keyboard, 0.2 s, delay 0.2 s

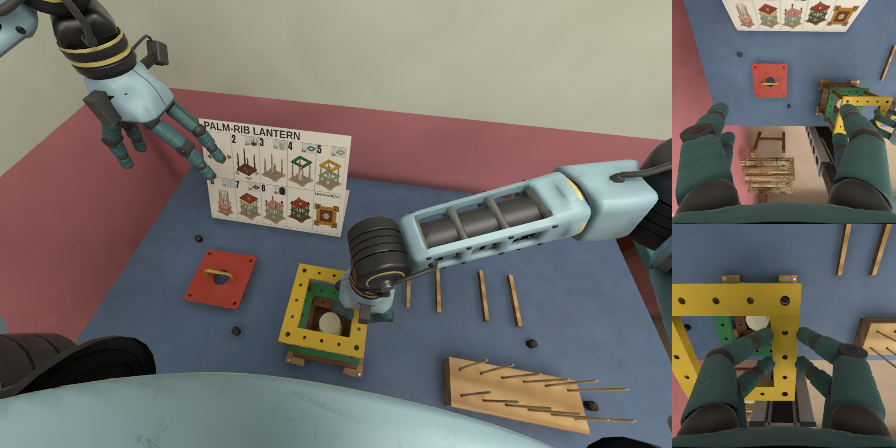R 48 505 147, -1 100 1, 99 1 -17, 21, tips 18 -18 130, 19 20 131, -19 20 130, -19 -18 130. L -248 285 306, 0 100 0, 98 0 -17, 112, tips 19 66 131, 19 -66 131, -19 -66 131, -19 66 131. Base. Camera 719, 0 84 55, 100 0 0

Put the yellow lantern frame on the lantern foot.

R> x15
